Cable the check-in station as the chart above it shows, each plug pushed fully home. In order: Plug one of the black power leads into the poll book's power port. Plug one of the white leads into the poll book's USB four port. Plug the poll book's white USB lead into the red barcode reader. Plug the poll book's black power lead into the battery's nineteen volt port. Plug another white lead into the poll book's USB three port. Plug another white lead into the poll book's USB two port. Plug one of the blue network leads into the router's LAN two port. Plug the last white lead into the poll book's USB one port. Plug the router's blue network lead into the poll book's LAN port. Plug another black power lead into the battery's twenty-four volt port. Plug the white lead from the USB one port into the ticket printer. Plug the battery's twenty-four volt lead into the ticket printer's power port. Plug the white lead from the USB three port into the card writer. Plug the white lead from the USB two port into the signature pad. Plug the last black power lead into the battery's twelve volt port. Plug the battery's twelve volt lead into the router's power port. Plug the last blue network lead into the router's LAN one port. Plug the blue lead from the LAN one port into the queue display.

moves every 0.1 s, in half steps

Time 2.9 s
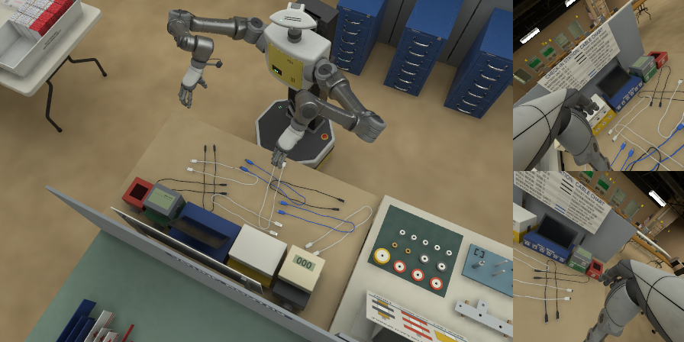C564 R418857518500600500435500424104t509490633i525612635m507613635r489613631e396838609 L511854442500600500565500576104t509510633i525388635m507387635r489387631e600854469

R501498504 L501498504
E489507
E464524
E433545
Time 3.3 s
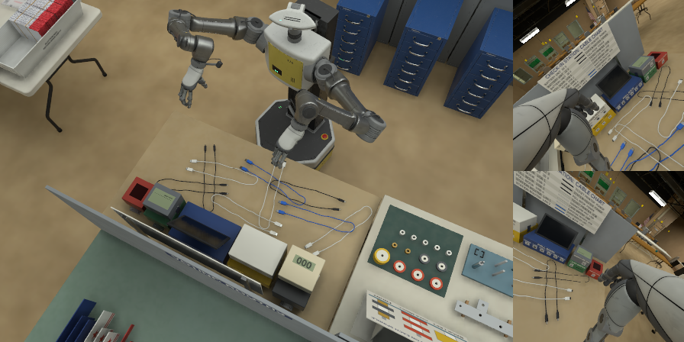C564 R418857518500600500435500424104t509490633i525612635m507613635r489613631e396838609 L511854442500600500565500576104t509510633i525388635m507387635r489387631e601854469

E412560
E410561
E432546
hold
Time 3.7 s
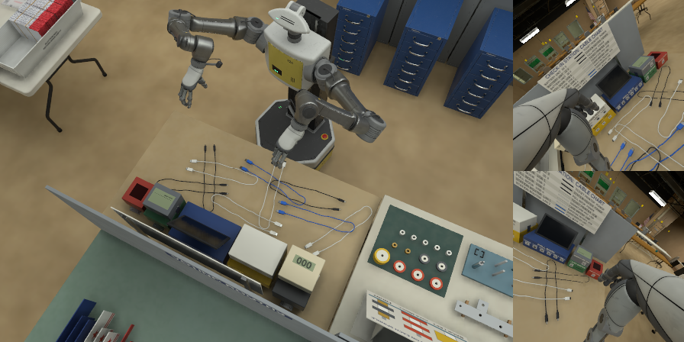C564 R418857518500600500435500424104t509490633i525612635m507613635r489613631e396838609 L511854442500600500565500576104t509510633i525388635m507387635r489387631e601854469

hold
hold
hold
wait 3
R500494503 L500492503
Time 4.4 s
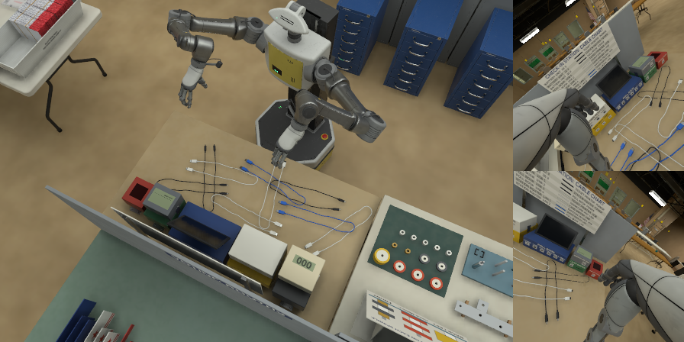C564 R418857518500600500435500424104t509490633i525612635m507613635r489613631e396838609 L511854442500600500565500576104t509510633i525388635m507387635r489387631e601854469

R500482503e500486497 L500480503e495484497
R500466503e499468498 L500464503e496468498
R501452504e500458497 L501452504e495458497
R501446504e502456496 L501446504e492456497
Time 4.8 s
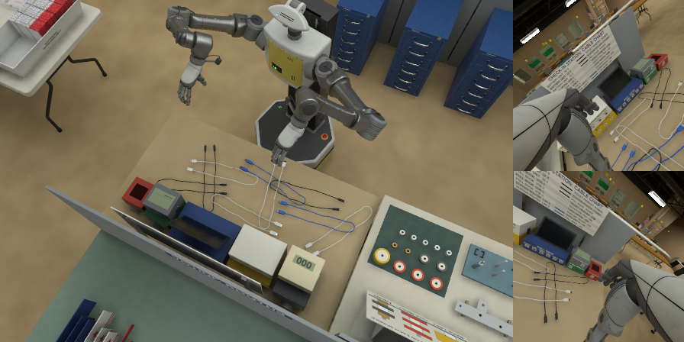C564 R418851518500600500435500424104t509490633i525612635m507613635r489613631e396831609 L511847442500600500565500576104t509510633i525388635m507387635r489387631e600848469

R500450503e502458496 L500448503e492458497
R500456503e500460497 L500454503e492460497
R500460503e500462497 L500458503e495462497
R500458503e500464497 L500460503e496462498
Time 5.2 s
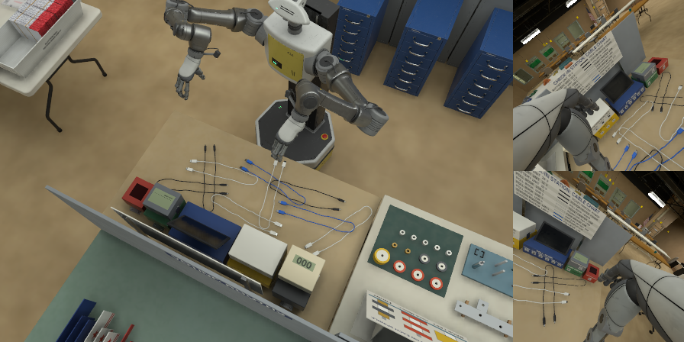C564 R418841518500600500435500424104t509490633i525612635m507613635r489613631e396822609 L511837442500600500565500576104t509510633i525388635m507387635r489387631e600839469

R500462503e499466496 L501462504e496464498
R501470504e496468498 L501468504e500466497
R501484504e494480500 L498482504e502476499
Le499492498
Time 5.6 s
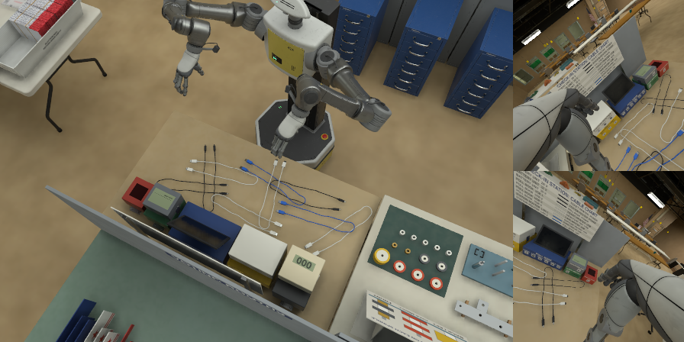C564 R418835518500600500435500424104t509490633i525612635m507613635r489613631e396815609 L511831442500600500565500576104t509510633i525388635m507387635r489387631e601832469

hold
hold
R500496503
hold
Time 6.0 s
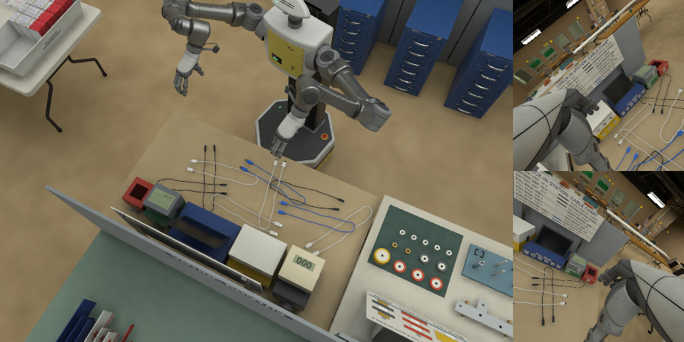C564 R417835518500600500435500424104t509490633i525612635m507613635r489613631e396815609 L511831442500600500565500576104t509510633i525388635m507387635r489387631e600832469

Li499500500m500504500
Li497500500m499525496r499517501
Li494500500m499554477r499546491
Li493500500m500555459r500565460
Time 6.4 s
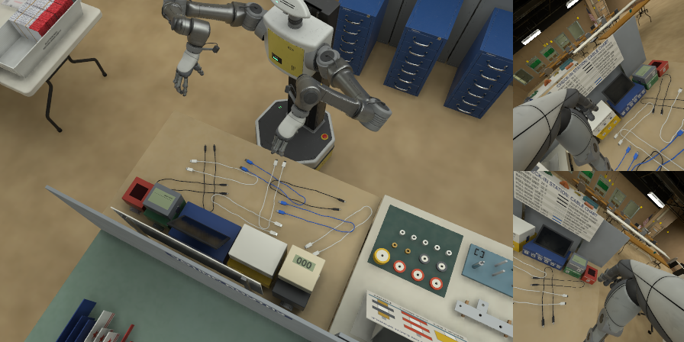C564 R417835518500600500435500424104t509490633i525612635m507613635r489613631e396815609 L511831442500600500565500576091t509510633i521388635m506419629r488410631e600832469

Lm501533455r501547443
Lm501512473r502519454
Lr501502480
Lm500501494r500500494
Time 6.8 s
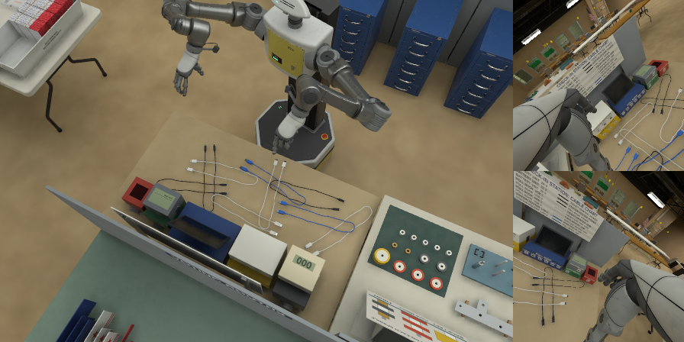C564 R417835518500600500435500424104t509490633i525612635m507613635r489613631e396815609 L511831442500600500565500576073t509510633i517389635m506453585r489457573e600832469

Lr500500498
Ri499500500m500496500
Ri497500500m499475496r499483501
Ri494500500m499446477r499454491
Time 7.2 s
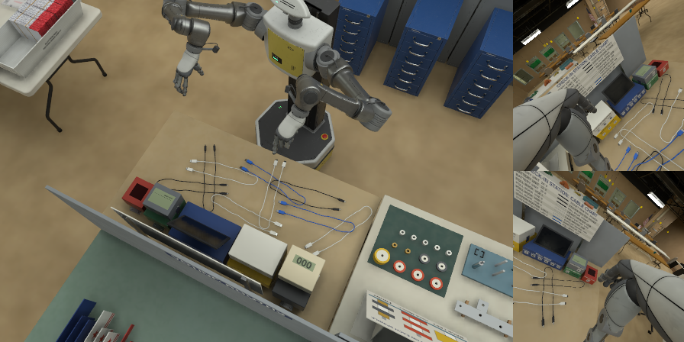C564 R417835518500600500435500424102t509490633i524612635m506603635r488609632e396815609 L511831442500600500565500576073t509510633i517389635m506453580r489457571e600832469

Ri493500499m500445458r500435460
Rm501467455r501453443
Rm501488473r502481454
Rr501498480
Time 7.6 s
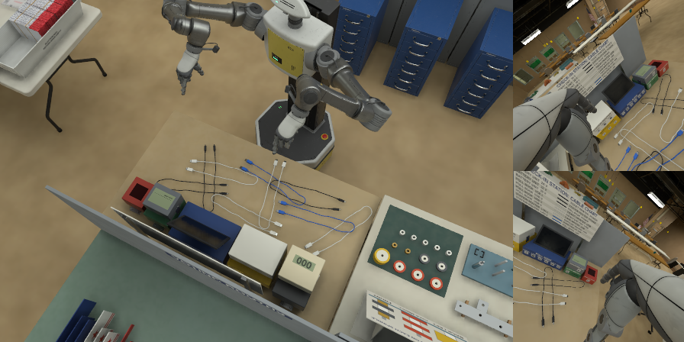C564 R417835518500600500435500424074t509490633i517612634m506548586r489543577e396815609 L511831442500600500565500576073t509510633i517389635m506453580r489457571e600832469

Rm500499494r500500494
Rr500500498
hold
L500496500498500501500
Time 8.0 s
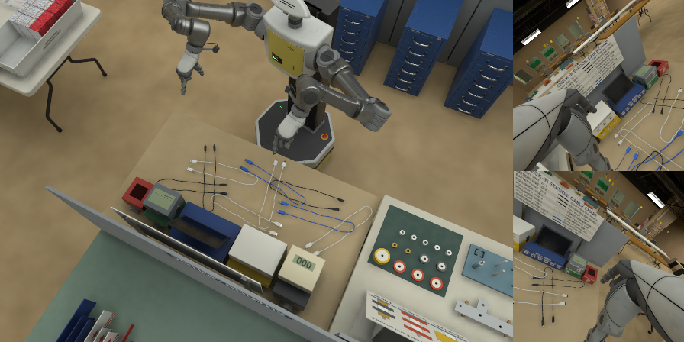C564 R417835518500600500435500424073t509490633i517612634m506547580r489543571e396815609 L511831442500600500565500576073t509510633i517389635m506453580r489457571e600832469

L498492494494500502500
L493486485487502506500
L489482478481502509500e500500500
L487474469474502509500e505496503
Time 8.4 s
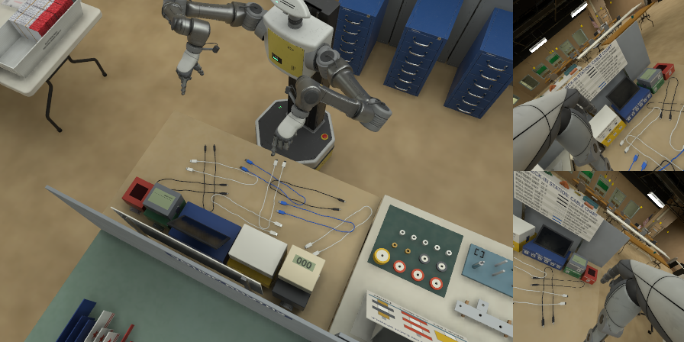C564 R417835518500600500435500424073t509490633i517612634m506547580r489543571e396815609 L509829438496600492566508575073t509510633i517389635m506453580r489457571e601832470

L486464465468504512500e510496505
L483456459459506514500e510498505
L482448458451508513500e512500505
L482438460443512510500e512500505
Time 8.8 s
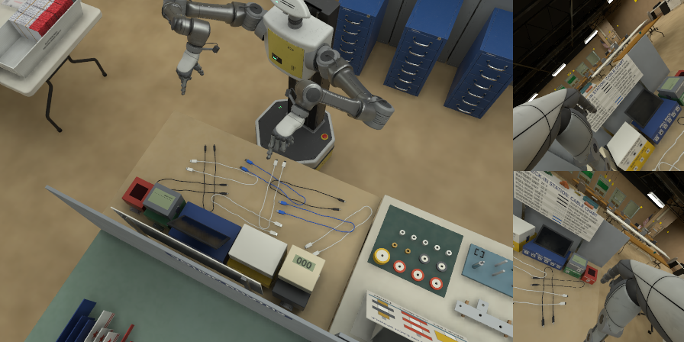C564 R417835518500600500435500424073t509490633i517612634m506547580r489543571e396815609 L505820428487593465567534566073t509510633i517389635m506453580r489457571e603831471

L483428465436516508500e514498507
L481422474429518503500e518498508
L478418490422522499500e519496510
L475418508415526494500e520498511
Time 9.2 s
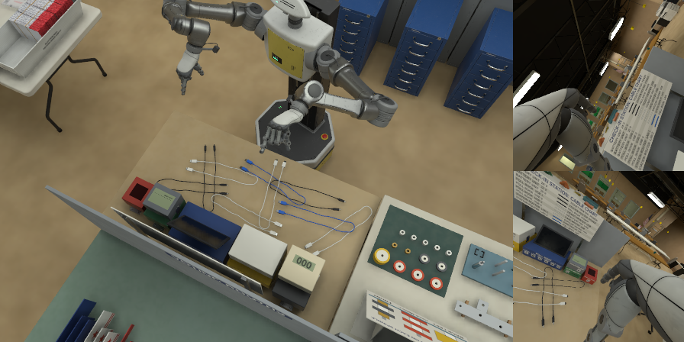C564 R417835518500600500435500424073t509490633i517612634m506547580r489543571e396815609 L501803420478564427573560531073t509510633i517389635m506453580r489457571e607829473

L472426529410530485500e523500512
L467440550405532476500e523500512
L461462571403534467500e520500511
L460488585399534460500e522500513
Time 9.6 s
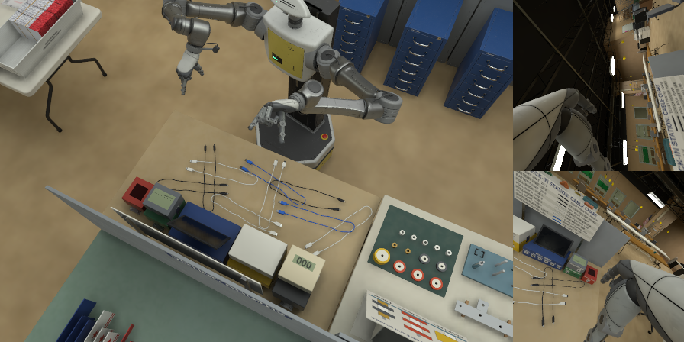C564 R418835518500600500435500424073t509490633i517612634m506547580r489543571e396815609 L493788428465511407584548474073t509510633i517389635m506453580r489457571e612828476

L462514591397530451500e523504512
L468538588395524446500e520502511
L473560582391520444500e516502510
L476580576391516441500
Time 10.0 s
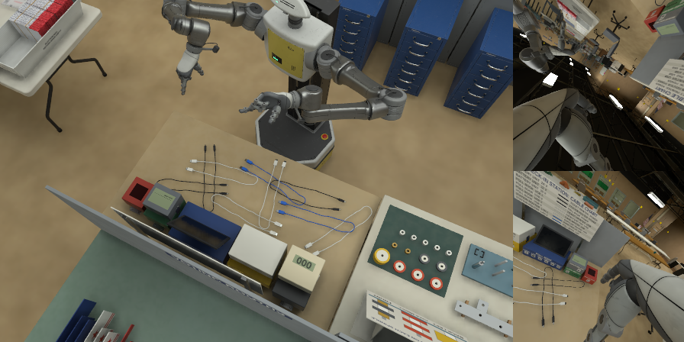C564 R417835518500600500435500424073t509490633i517612634m506547580r489543571e396815609 L485793447444461427582481447073t509510633i517389635m506453580r489457571e618828479

L483604565391514438500
L489624557391518435500
L501642541394518430500
L514654525399518429500
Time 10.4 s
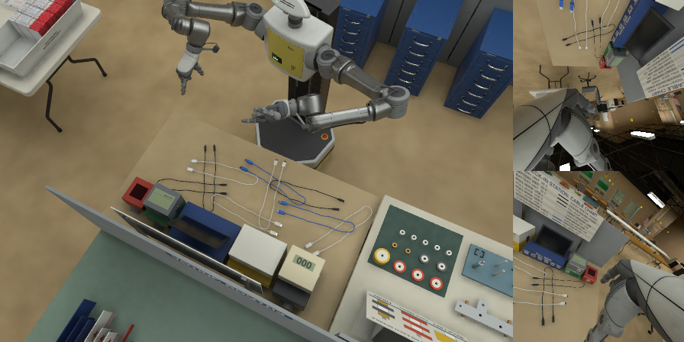C564 R417835518500600500435500424073t509490633i517612634m506547580r489543571e396815609 L482819461416453473553417483073t509510633i517389635m506453580r489457571e622828482

L528658508404518429500
L542660490412518428500
L556654476419516428500
L566644464424516428500
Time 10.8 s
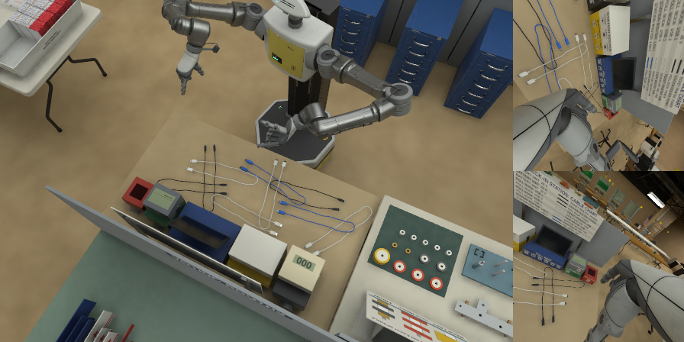C564 R417835518500600500435500424073t509490633i517612634m506547580r489543571e396815609 L490855460400495506507409542073t509510633i517389635m506453580r489457571e626829485

L575630456430516428500
L583612449437514430500
L588596445444510435500
L585580445450508440500
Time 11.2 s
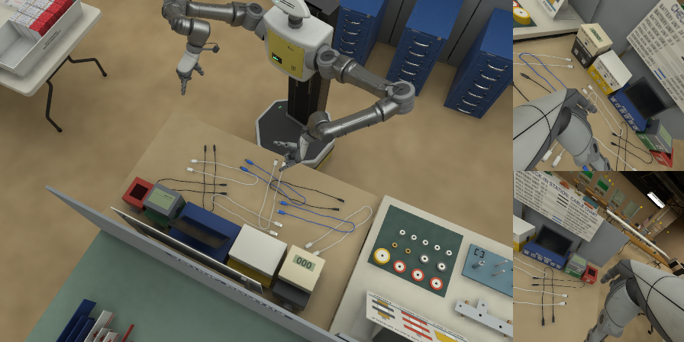C564 R418835518500600500435500424073t509490633i517612634m506547580r489543571e396815609 L508883449411546507477444580073t509510633i517389635m506453580r489457571e629830487

L582564448454508444500
L577548452461506449500
L570536455468504457500
L558524463473502463500
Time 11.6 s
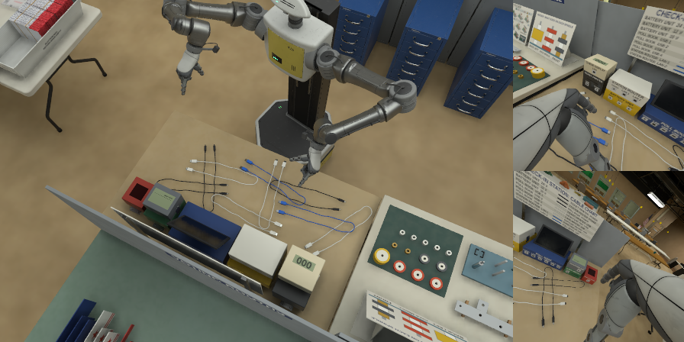C564 R418835518500600500435500424073t509490633i517612634m506547580r489543571e396815609 L526896437434575493468481593073t509510633i517389635m506453580r489457571e631830489

L549516471478500469500
L537510479483500478500
L524506488490500485500
L512500495495500491500
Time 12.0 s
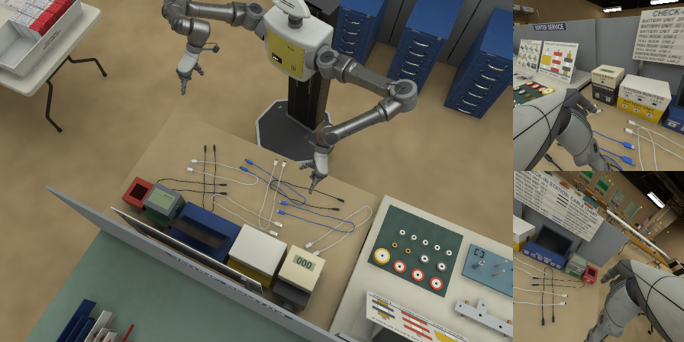C564 R418835518500600500435500424073t509490633i517612634m506547580r489543571e396815609 L535900431449584484467498594073t509510633i517389635m506453580r489457571e631830490

hold
hold
hold
L500498503
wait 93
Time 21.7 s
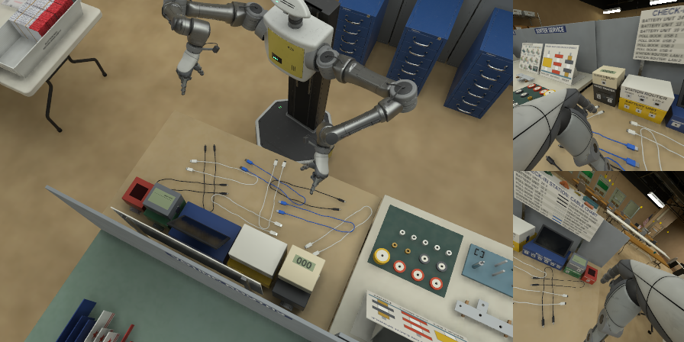C564 R418835518500600500435500424073t509490633i517612634m506547580r489543571e396815609 L536900431450585483467499594073t509510633i517389635m506453580r489457571e631831489

B502499501
B509497505
B519494511
B529491516
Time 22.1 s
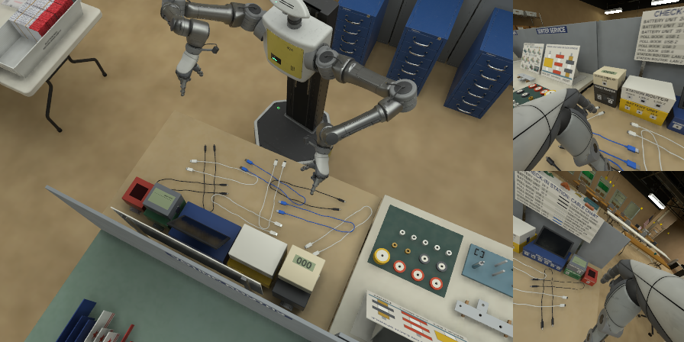C564 R416834515500600500436500423074t509490633i517612634m506547580r489543571e392815605 L536900429450585482465500594073t509510633i517389635m506453580r489457571e630831489

B537488521
L496500501 B544487524
B550485527
B553484529
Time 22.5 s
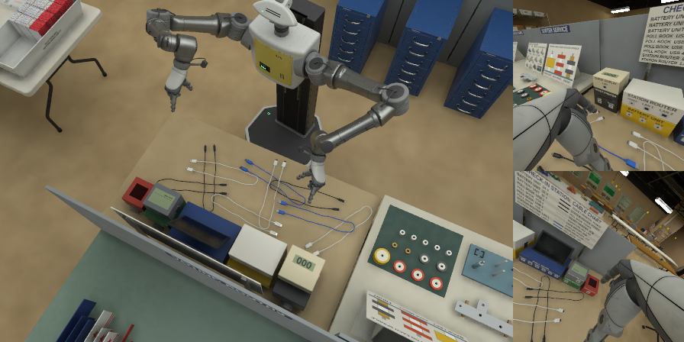C564 R406835495500600500441500419074t509490633i517612634m506547580r489543571e377815584 L532900419452585479459499591073t509510633i517389635m506453580r489457571e622831485

B553484530
B552485530
B550485528
B545486525
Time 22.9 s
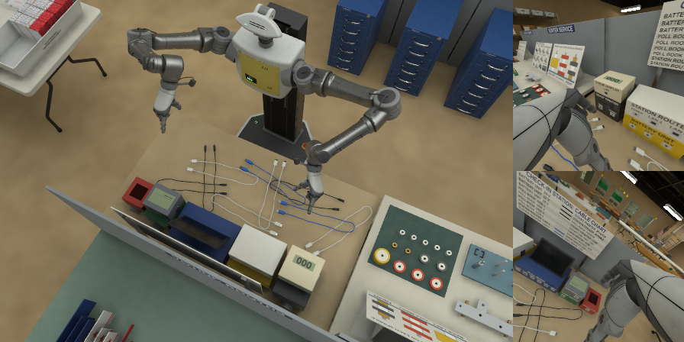C564 R398835471500600501449500414074t509490633i517612634m506547580r489543571e361815557 L529900406454585475451499587073t509510633i517389635m506453580r489457571e613830480

B538488521
B529491516
B520494511
B510497506
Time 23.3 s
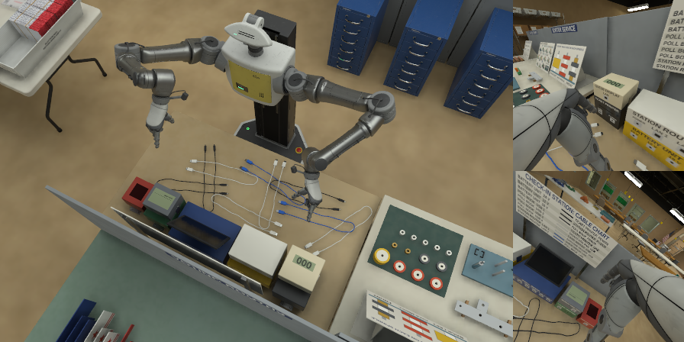C564 R393835457500600501453501412074t509490633i517612634m506547580r489543571e352815541 L528900398455585472447499585073t509510633i517389635m506453580r489457571e609830477

hold
hold
hold
hold
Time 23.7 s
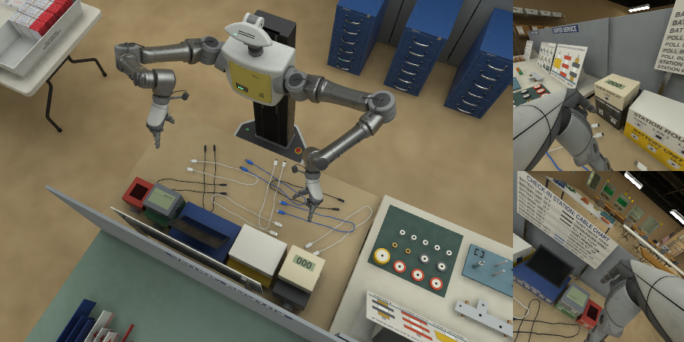C564 R394834457500600500453500412074t509490633i517612634m506547580r489543571e351815540 L529900398455585472446500584073t509510633i517389635m506453580r489457571e608830477

hold
hold
L500496504
R501496506
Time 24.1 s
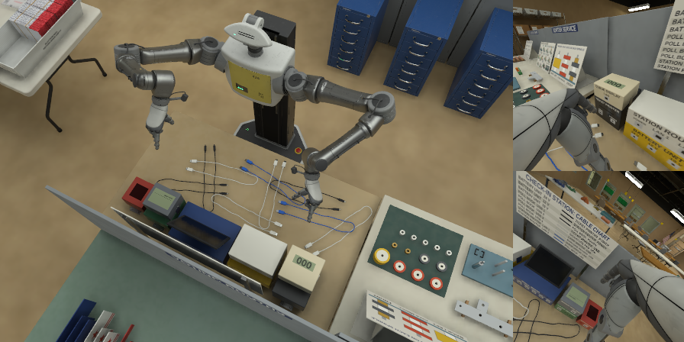C564 R393835456500600500453500412074t509490633i517612634m506547580r489543571e351815540 L528900398455585472446499584073t509510633i517389635m506453580r489457571e608830477

hold
hold
hold
hold
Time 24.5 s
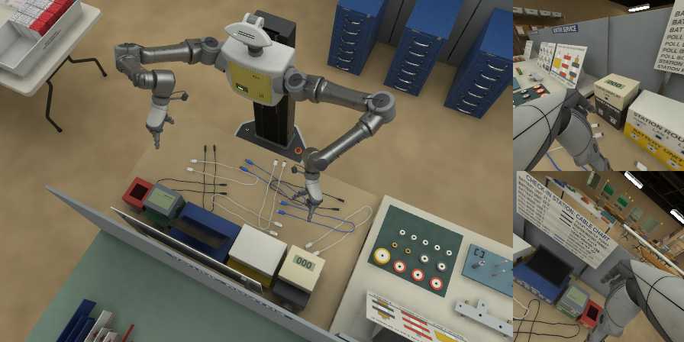C564 R393835456500600500453500412074t509490633i517612634m506547580r489543571e351815540 L528900398455585472446499584073t509510633i517389635m506453580r489457571e608830477

hold
hold
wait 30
R507528501499498498500t501505501i500491502 Lt501495501i500503501
R518560495498498496500t501509501i499488502 Lt501491501i499507501
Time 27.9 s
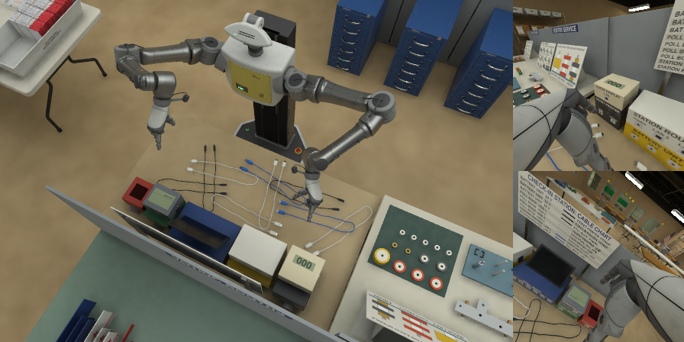C564 R395839456501600500454500411068t509493634i517607635m506547580r489543571e351816540 L528900398455585472446499584069t509507634i517391635m506453580r489457571e608830477

R525588491497496495500t502511500i500486501 Lt502489500i500510500
R527602488496494493500t502510500i500489498 Lt502490500i500510500
R532614488495492491500t502509499i500490495 Lt502491499i500509499
R534618487494490489500t502509495i500491492 Lt502490495i500509495
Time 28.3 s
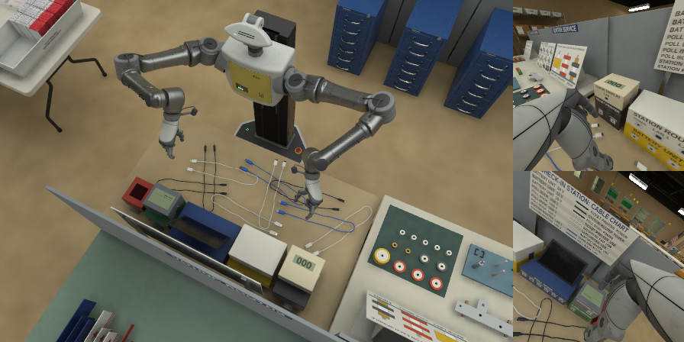C564 R401862452506600498458500409046t511507633i516590632m506547580r489543571e348827537 L528900398455585472446499584048t511493633i516406635m506453580r489457571e608830477

R535620488494488485500t502510492i500491490 Lt503490492i500510492
R534620487492488481500t502510490i500491493 Lt503490490i500509490
R534620487491486480500t502510493i500491497 Lt502491493i500509493
R534622487491484480500t502510496i501490499 Lt502490496i501509496
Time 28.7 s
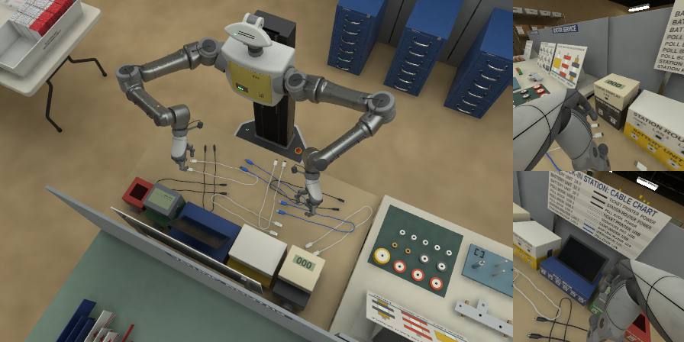C564 R410888449519598494468501405026t515520623i517578624m506547580r489543571e344844535 L528900398455585472446499584028t515480623i517419624m506453580r489457571e608830477

R531624486492482477500t501508499i501490500 Li501510499
R530624484491480475500i501495500 Li501505500
R530622484491478471500t501503500i501496500 Lt500497500i500504500
R532622483492478468500t500504500i500497500 Lt501497500
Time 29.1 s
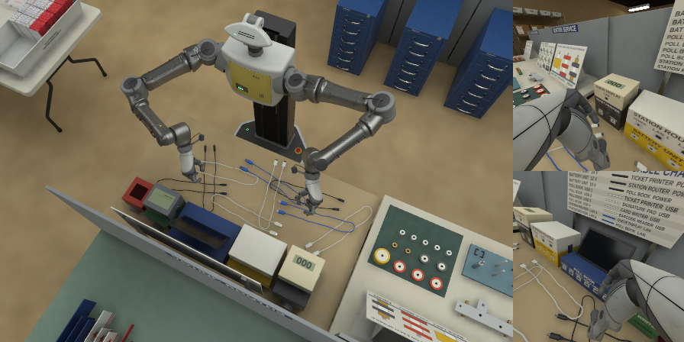C564 R418914445538592494483501401016t516527622i518571624m507547580r489543571e343866536 L528900398455585472446499584018t516474622i518426624m506453580r489457571e608830477

R534622482494478467500t501504500 Lt499500500i501506499
R535618481496476466500t501505500 Lt500490497i502515494m500500497r500499497
R533606480496476466500t500503499i500496499 Lt500499500i500501500m501500500r500499500
R533592480496480471500t501509497i502490496m500500498r500501498 Lt500500501i499494502m500500501r500500501
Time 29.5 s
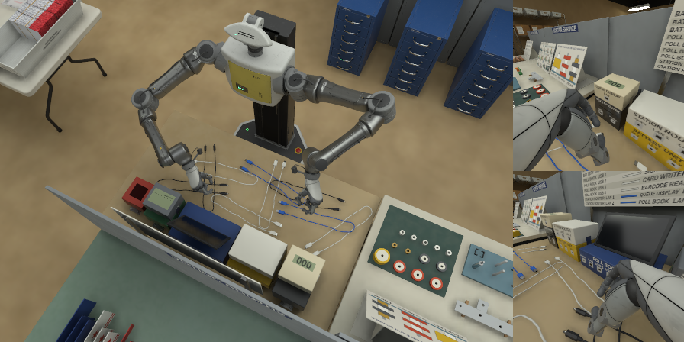C564 R426937441559581502501502400009t517532622i518567623m507547580r489543571e348890538 L528900398455585472446499584010t517469621i518433622m507453579r489456570e608830477

R529574482496488480500t500501500i500499500m500500501r500501500
R527556486498496488500i500503501m500500501r500500501
R514530493i499505502
hold
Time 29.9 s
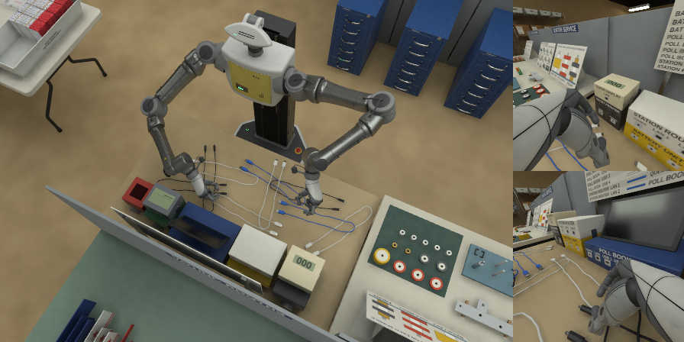C564 R431947438565576504505501400008t517533622i518568624m507547580r489543572e355903537 L528900398455585472446499584015t516471622i518427624m507453580r489456571e608830477

R499500503498500501500
R499498503
hold
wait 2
R499496503 L500496504
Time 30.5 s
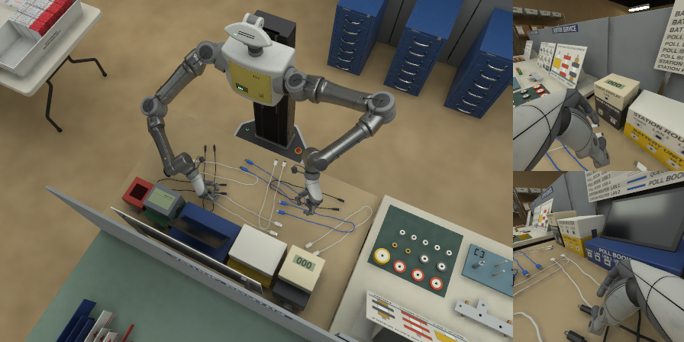C564 R431947438564576503505500400009t517533622i518568624m507547580r489543572e355904537 L528900398455585472446499584015t516471622i518427624m507453580r489456571e608830477

R497494504
L498496505
R499498503
hold
hold
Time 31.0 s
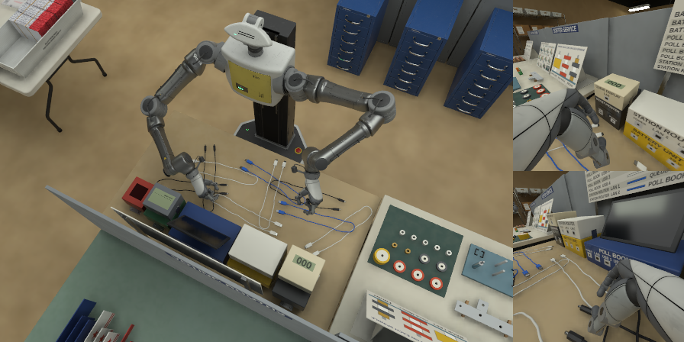C564 R431947438564576503505500400009t517533622i518568624m507547580r489543572e355903537 L528900399455585472446499584015t516471622i518427624m507453580r489456571e608830477

R519516506
R538534507500502500500
R532536506
R515528503
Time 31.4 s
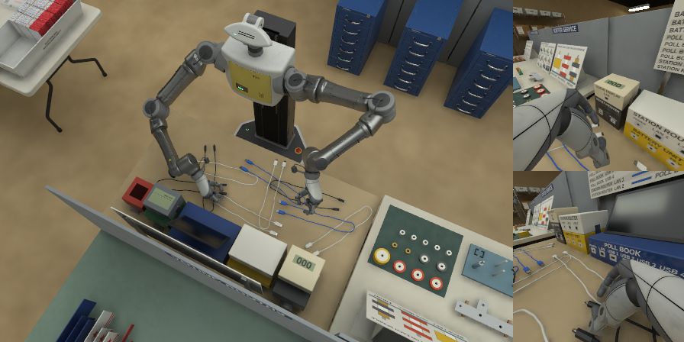C564 R436953439564576503504500400009t517533622i518568624m507547580r489543572e357906536 L528900398455585472446499584015t516471622i518427624m507453580r489456571e608830477

R504514503
hold
hold
hold
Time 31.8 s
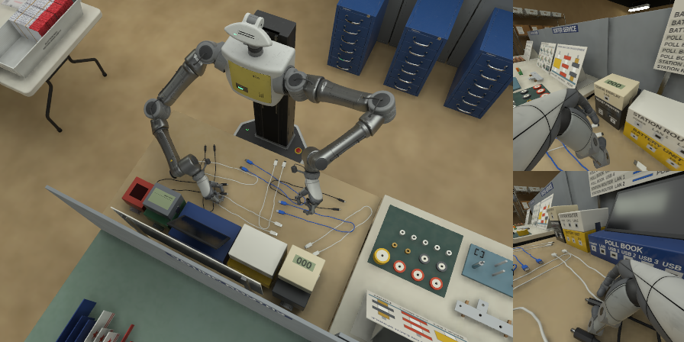C564 R437954439564577503504500400009t517533622i518568624m507547580r489543572e358907536 L528900399455585472446499584015t516471622i518427624m507453580r489456571e608830477

R500502504
R500504504
hold
hold
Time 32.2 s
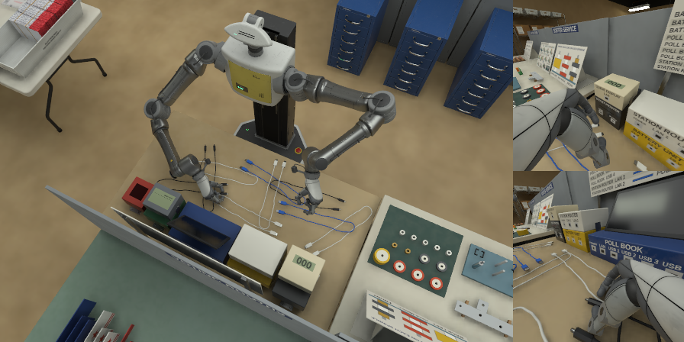C564 R437954439564577502504500400009t517533622i518568624m507547580r489543572e358907536 L528900399455585472446499584015t516471622i518427624m507453580r489456571e608830477

hold
hold
Rt500501500i500499500
Rt500504500i500495500
Rt501505500
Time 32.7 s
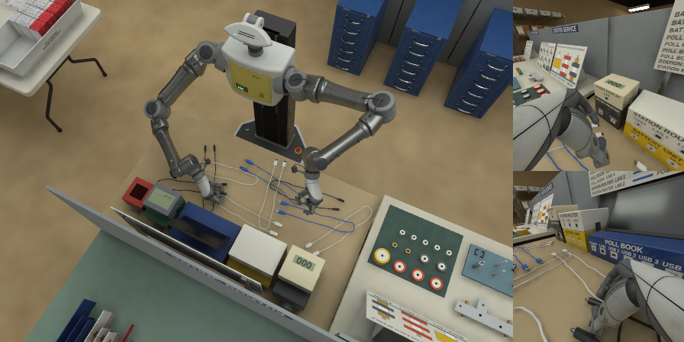C564 R437954439564577502504500400007t517534622i518567624m507547580r489543572e358907536 L528900399455585472446499584015t516471622i518427624m507453580r489456571e608830477

Ri501495500
Rt500499500i501494500
hold
Ri501494499
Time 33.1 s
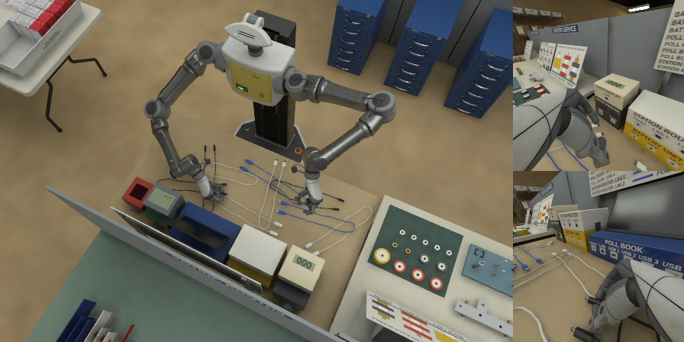C564 R437954439564577502504500400003t517535622i519562625m507547580r489543572e358907536 L528900399455585472446499584015t516471622i518427624m507453580r489456571e608830477

Ri501494499
Ri500494499
Rt500504499i500495497r500500499
Rt501510497i501491494m500500497r500500497
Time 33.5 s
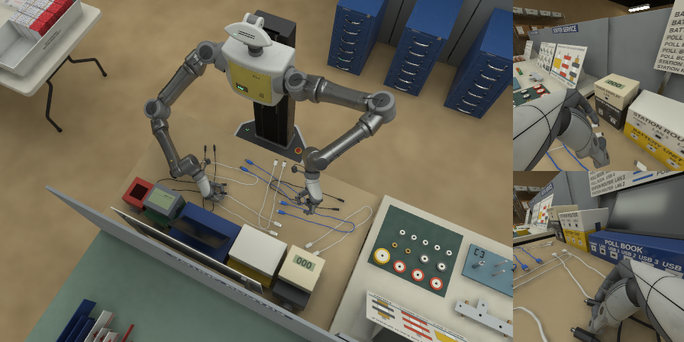C564 R437954439564577502504500400003t517533622i519558625m507547580r489543571e358907536 L528900399455585472446499584015t516471622i518427624m507453580r489456571e608830477

Rt502515496i503487492
Rt501514496m500500496r500500497
Rt501513496m500500497r500500497
Rt501512496m500500497r500500497
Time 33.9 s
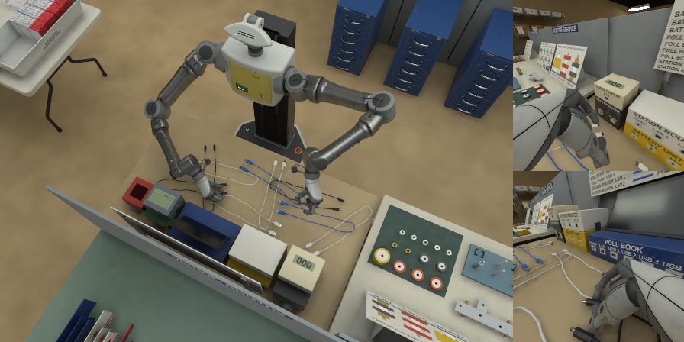C564 R437955438564577503504500400000t517536622i524557624m507547576r489544568e358907536 L528900398455585472446499584015t516471622i518427624m507453580r489456571e608830477

Rt501513496m500500497r500500497
Rt501513496m500500497r500500497
Rt501512496m500500497r501501497
Rt501513496m500500497r501501497
